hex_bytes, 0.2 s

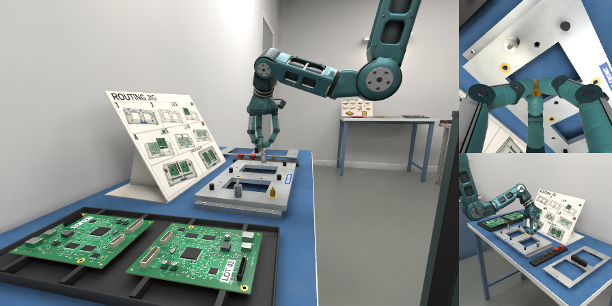R 102 128 756, 0 100 1, 10 1 -99, 8, tips 0 -11 151, 11 7 151, -10 6 152. Base. Camera 232, 0 21 98, 100 2 0

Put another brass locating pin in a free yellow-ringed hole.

6329C98058187FB643FFF800800800800800800800800800800800800
